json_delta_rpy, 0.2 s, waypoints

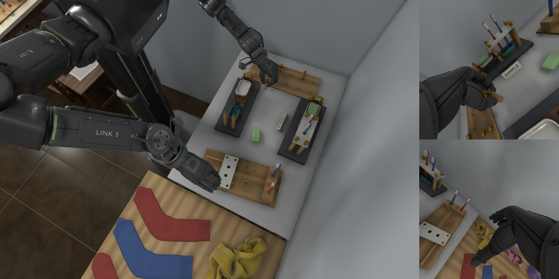R 470 -320 336, 0 0 -100, 100 0 0, 81, tips 13 -10 103, 18 89 104, 3 90 105, -11 90 102, -24 88 86. L 487 180 150, 0 0 -100, -100 0 0, 9, tips 12 -28 104, 20 -49 105, 5 -50 105, -8 -36 47, -18 -35 43. Base. Camera 613 -443 978, -25 32 -92, 88 46 -8

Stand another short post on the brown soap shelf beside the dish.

{"right": {"position": {"x": -0.2, "y": -0.2, "z": 0.0}}, "left": {"position": {"x": -45.5, "y": -51.8, "z": 5.4}, "rotation": {"roll": -0.3, "pitch": 0.2, "yaw": 6.4}, "grip": 0.00, "thumb": {"thumb_x": 0.4, "thumb_y": -11.1, "thumb_z": -3.7}, "index": {"index_x": -1.2, "index_y": 5.5, "index_z": -1.8}, "middle": {"middle_x": -0.1, "middle_y": 5.8, "middle_z": -2.7}, "ring": {"ring_x": -0.4, "ring_y": 0.0, "ring_z": 0.0}, "little": {"little_x": 0.4, "little_y": 0.4, "little_z": -0.1}}, "base": {"forward": 0.0, "left": -0.1, "turn_left": 0.0}}
